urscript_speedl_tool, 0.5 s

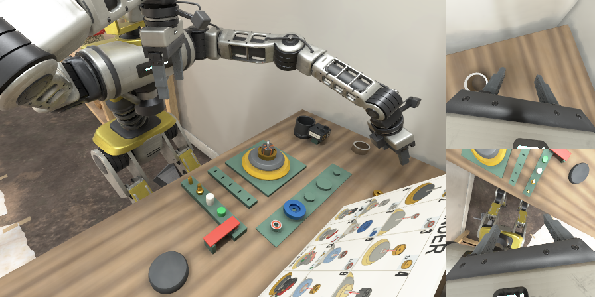R -118 218 505, 0 100 0, -16 0 -99, 92. L 496 449 531, 56 82 10, 18 0 -98, 62. Base. Camera 1289, -1 63 78, 100 1 0

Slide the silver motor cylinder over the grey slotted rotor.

speedl(in_tool([0.000, 0.000, 0.000, 0.00, 0.00, 0.00]), a=5) # right
rq_move(42) # right
speedl(in_tool([-0.030, -0.122, -0.019, 0.20, -0.61, -0.42]), a=5) # left
rq_move(112) # left
set_base([0.000, 0.000, 0.000])
